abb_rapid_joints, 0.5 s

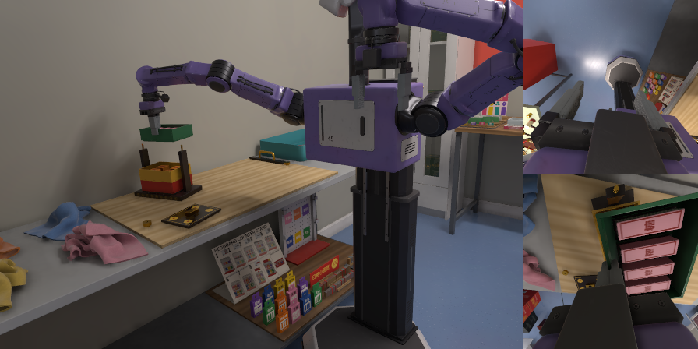R joints 126 28 -77 51 81 -107 30, 380 -726 285, 0 0 -100, -94 -34 0, 4. L joints 159 59 62 115 4 -135 104, 350 239 410, 0 0 -100, 0 -100 0, 94. Torso joints 732. Base. Camera 1107 660 510, -65 -70 -28, -72 69 -8
T_ROB_R: MoveAbsJ [125.6,28.0,-77.0,51.1,81.1,-107.3,29.9], vmax, fine, tool0;
T_ROB_R: g_MoveTo 4.4;
T_ROB_L: MoveAbsJ [159.0,58.7,61.6,114.5,4.2,-135.3,104.0], vmax, fine, tool0;
T_ROB_L: g_MoveTo 94.0;
Set_torso [732.0];
Set_base [0.0,0.0,0.0];

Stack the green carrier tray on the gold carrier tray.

T_ROB_R: MoveAbsJ [117.4,29.8,-70.7,47.9,80.8,-100.7,30.7], vmax, fine, tool0;
T_ROB_R: g_MoveTo 0.3;
T_ROB_L: MoveAbsJ [159.2,58.9,61.6,114.6,4.2,-135.4,104.1], vmax, fine, tool0;
